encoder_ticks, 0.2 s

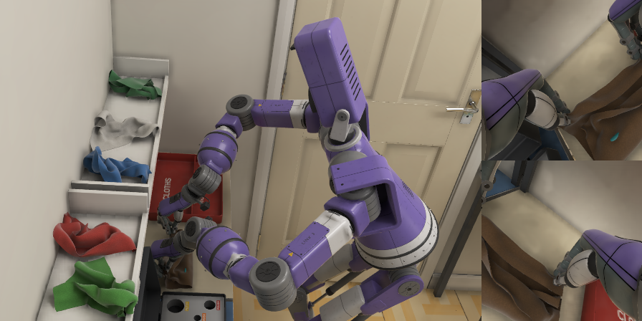R joints 105 29 -100 99 35 -67 84, 557 -44 53, -1 0 -100, 100 4 -1, 0, tips 15 39 126, 21 52 126, 4 50 125, -13 47 122. L joints 98 47 -89 104 39 -55 58, 563 134 69, 1 0 -100, -97 24 -2, 0, tips 15 -38 125, 21 -52 126, 5 -50 126, -12 -47 122. Torso joints 375. Base. Camera 472 1266 1305, -7 -80 -59, -100 1 9
3238,2378,905,3173,2450,1290,3003,0,15,39,126,21,52,126,4,50,125,-13,47,122,3159,2581,1039,3231,2490,1423,2712,0,15,-38,125,21,-52,126,5,-50,126,-12,-47,122,375,0,0,2048

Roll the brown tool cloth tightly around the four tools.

3252,2381,917,3180,2495,1277,2980,0,17,62,117,20,38,121,5,44,122,-13,48,122,3160,2577,1047,3251,2482,1376,2750,0,17,-59,117,20,-39,121,5,-44,123,-12,-47,122,375,0,0,2048
